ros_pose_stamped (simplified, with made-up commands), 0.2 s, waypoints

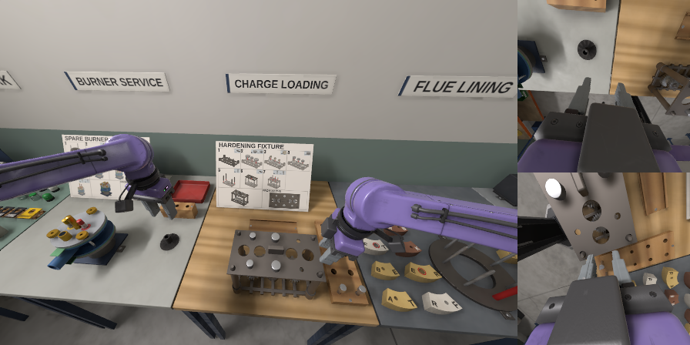R 365 -156 1040, 3 16 -99, 98 -18 0, 32. L 441 309 1067, 0 0 -100, -12 -99 0, 47. Base. Camera 136 5 1483, 77 5 -63, 7 -100 0
right_pose: {position: {x: 0.3646, y: -0.1556, z: 1.0401}, orientation: {x: -0.765, y: -0.639, z: -0.064, w: 0.053}}
right_gripper: {position: 0.0317}
left_pose: {position: {x: 0.4409, y: 0.3094, z: 1.0667}, orientation: {x: 0.998, y: -0.062, z: 0.001, w: 0.001}}
left_gripper: {position: 0.0468}
base: {forward: 0.0000, left: 0.0000, turn_left: 0.000}

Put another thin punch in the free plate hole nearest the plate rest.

right_pose: {position: {x: 0.3555, y: -0.1766, z: 1.0249}, orientation: {x: -0.696, y: -0.712, z: -0.066, w: 0.069}}
left_pose: {position: {x: 0.4409, y: 0.3097, z: 1.0665}, orientation: {x: 0.998, y: -0.062, z: 0.001, w: 0.000}}
